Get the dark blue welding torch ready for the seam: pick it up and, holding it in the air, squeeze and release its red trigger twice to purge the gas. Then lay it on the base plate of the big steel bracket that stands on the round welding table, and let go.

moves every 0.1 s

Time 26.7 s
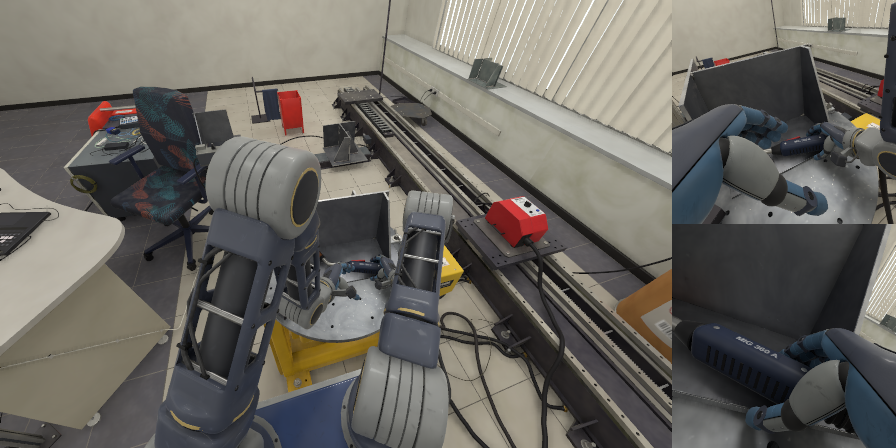C545 R534710399449580531509469595056t512505604i517574606m503573605r489574602e549602361 L510658352565574515515507401072t512503604i518418605m504418606r489418602e480546312

R501480494
R502469491e497472495
R505462486t500494500i500506499m501507500r500506500e498465492
R511461479500498500500t500487500i500511500m501514500r500513500
R518463473500495500500
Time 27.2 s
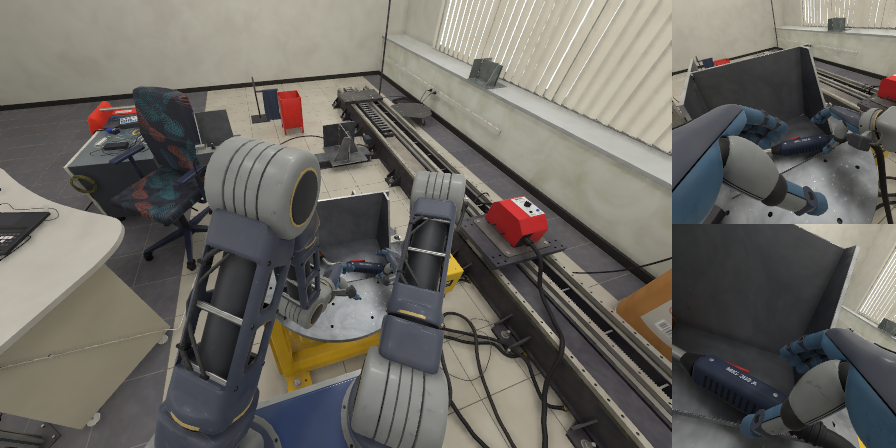C545 R537692392449580531507469595076t513495604i518584606m504584606r490584603e550586357 L510657352565574515515507401072t512503604i518418605m504418606r489418602e480546312

R522466470500494500500i500506499
R524469469500494500500
R523472470500494501500
R521475473500495501500
R516480479500496500500
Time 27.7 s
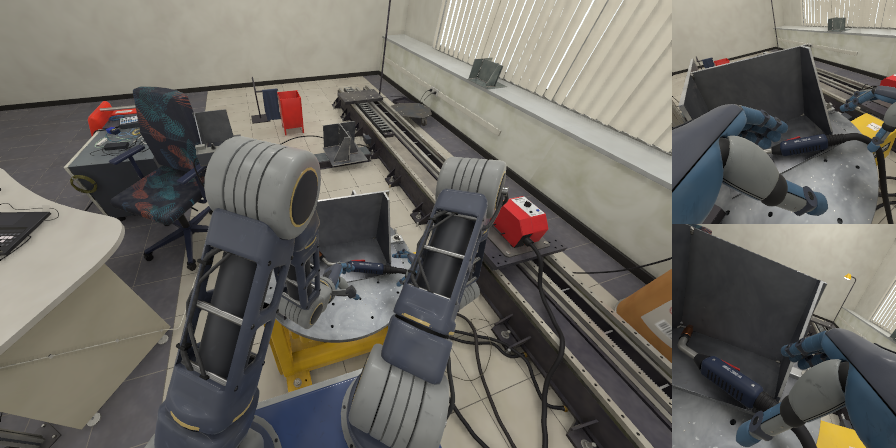C545 R549677377446580526498469595080t513491604i517584606m504588605r490588602e558572347 L510657352565574515515507401072t512503604i518418605m504418606r489418602e479546312

R510486486500497500500
R505493493
R502497497
hold
hold
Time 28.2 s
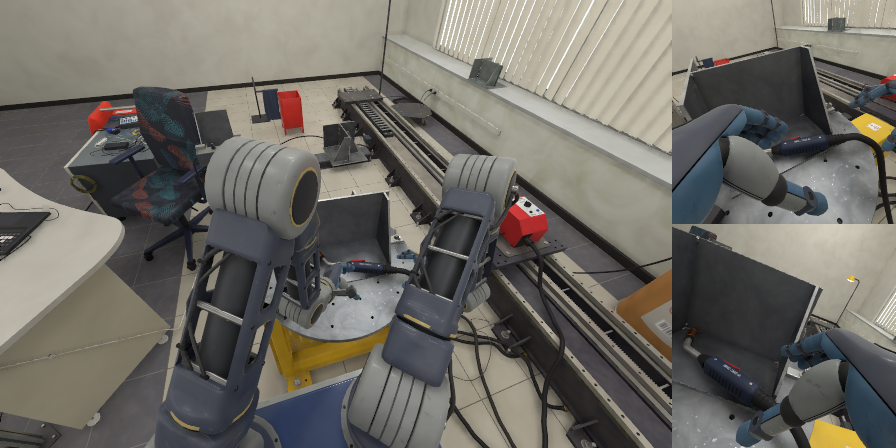C545 R551675374446580524496469595080t513491604i517584606m504588605r490588602e560569345 L510657352565574515515507401072t512503604i518418605m504418606r489418602e479546312

hold
hold
hold
hold
hold
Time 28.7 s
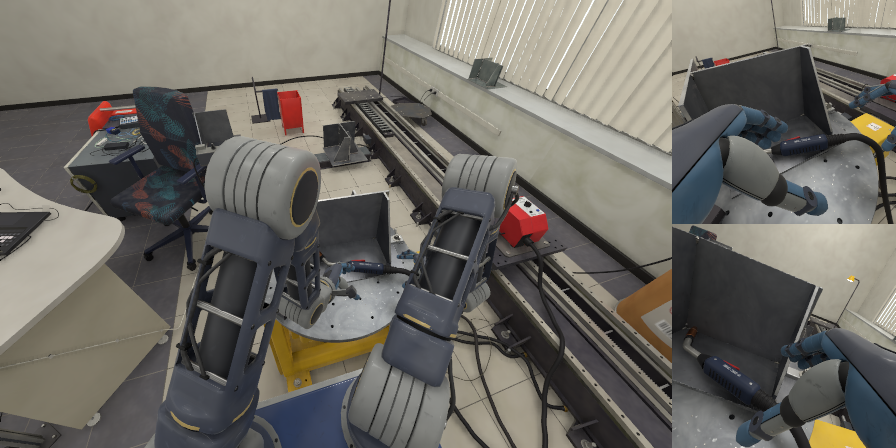C545 R551675374446580524496469595080t513491604i517584606m504588605r490588602e560569345 L510657352565574515515507401072t512503604i518418605m504418606r489418602e479546312

done
